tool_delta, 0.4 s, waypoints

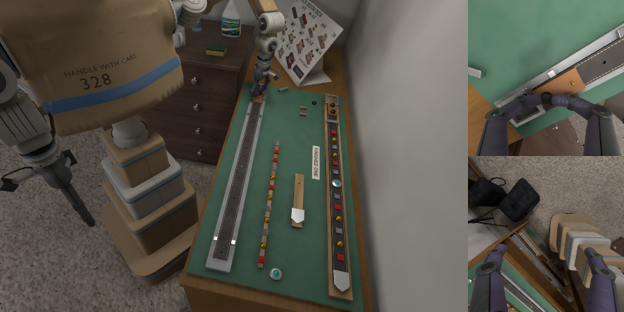R -334 543 325, 1 100 0, -65 0 76, 126, tips 0 -74 146, 0 74 147. L 144 721 982, 0 100 1, -66 0 -75, 13, tips 0 16 130, 0 -13 131. Base. Camera 757, 3 76 65, 100 -4 0

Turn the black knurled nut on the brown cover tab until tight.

R500500500i500500500 L500500498500500461505t500503500i500497500 B500500500
